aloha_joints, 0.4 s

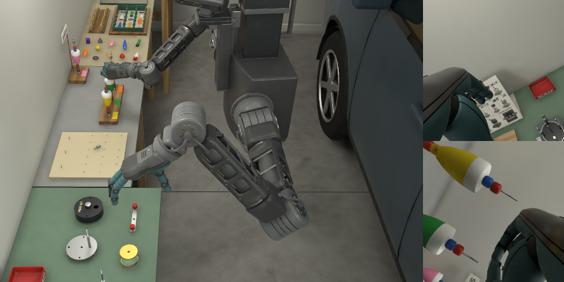R joints -15 84 -20 121 -27 -66 26, 490 -541 215, 38 -92 -13, 92 39 -7, 0, tips 17 36 106, 19 56 108, 7 45 62, -10 43 56. L joints -13 86 63 104 90 -103 10, 382 529 552, 0 0 -100, -100 0 0, 96, tips 15 12 123, 21 -106 124, 4 -106 125, -13 -107 122. Torso joints 453. Base. Camera 375 1339 1389, -14 -75 -65, -99 15 4
[-0.222, 1.494, 1.099, 1.811, 1.577, -1.806, 0.176, 1.00, 0.015, 0.012, 0.123, 0.021, -0.106, 0.124, 0.004, -0.106, 0.125, -0.013, -0.107, 0.122, -0.256, 1.469, -0.350, 2.114, -0.473, -1.153, 0.452, 0.00, 0.017, 0.036, 0.106, 0.019, 0.056, 0.108, 0.007, 0.045, 0.062, -0.010, 0.043, 0.056, 0.453, 0.000, 0.000, 0.000]

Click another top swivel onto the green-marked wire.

[-0.222, 1.494, 1.099, 1.812, 1.577, -1.806, 0.176, 1.00, 0.015, 0.012, 0.123, 0.021, -0.106, 0.124, 0.004, -0.106, 0.125, -0.013, -0.107, 0.122, -0.261, 1.479, -0.344, 2.104, -0.474, -1.141, 0.493, 0.00, 0.019, 0.047, 0.100, 0.022, 0.043, 0.099, 0.007, 0.045, 0.062, -0.010, 0.043, 0.056, 0.453, 0.000, 0.000, 0.000]
